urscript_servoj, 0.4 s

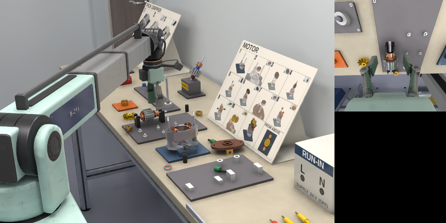R joints -52 89 216 216 0 -88 -128, 603 700 72, 0 0 -100, -1 -100 0, 65. Torso joints 640. Base. Camera -27 -997 729, 34 87 -36, 92 -39 -6
servoj([-0.9016, 1.5461, 0.216, 0.216, 0.0033, -1.5442, -2.2349])
rq_move(82)
set_torso([0.640])
set_base([0.000, 0.000, 0.0000])

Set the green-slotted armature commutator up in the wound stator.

servoj([-0.9025, 1.5092, 0.217, 0.217, 0.0033, -1.5066, -2.2364])
rq_move(149)
set_base([0.000, 0.000, 0.0001])
